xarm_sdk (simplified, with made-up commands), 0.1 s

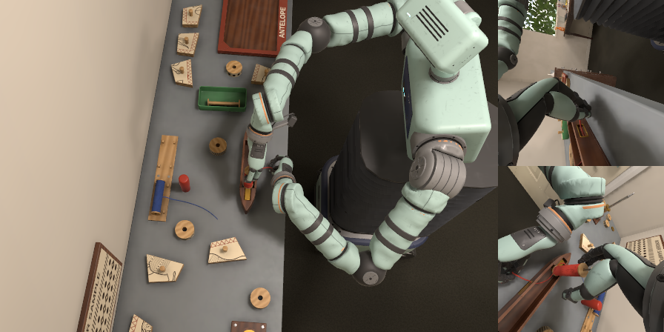R 539 199 135, 20 -17 -96, 3 99 -17, 55, tips 13 6 105, 18 73 105, 3 73 105. L 475 151 23, 45 -32 -83, 37 92 -15, 0, tips 12 -33 105, 18 -39 104, 3 -43 104. Base. Camera 550 690 1213, 0 -41 -91, -100 -7 4
right.set_servo_cartesian([538.8, 198.6, 134.7, -170.1, 11.8, -179.5])
right.set_gripper_position(582)
right.move_thumb(12.7, 5.5, 104.7)
right.move_index(17.8, 73.3, 105.5)
right.move_middle(3.3, 73.2, 105.3)
left.set_servo_cartesian([474.6, 151.3, 22.6, -169.7, 32.2, 163.6])
left.set_gripper_position(0)
left.move_thumb(11.7, -32.8, 105.3)
left.move_index(18.5, -38.8, 104.4)
left.move_middle(3.1, -43.1, 104.4)
base.move(0.0, 0.0, 0.0)

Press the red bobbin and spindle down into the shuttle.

right.set_servo_cartesian([539.2, 176.6, 133.0, -170.1, 11.6, -179.6])
right.move_thumb(12.8, 5.5, 104.7)
right.move_index(17.7, 73.5, 105.5)
right.move_middle(3.3, 73.4, 105.4)
left.set_servo_cartesian([468.0, 155.9, 21.9, -170.2, 32.0, 161.8])
left.set_gripper_position(2)
left.move_thumb(13.4, -40.9, 102.9)
left.move_index(17.7, -35.7, 102.7)
left.move_middle(3.1, -43.2, 104.6)
base.move(-0.1, 0.0, 0.0)
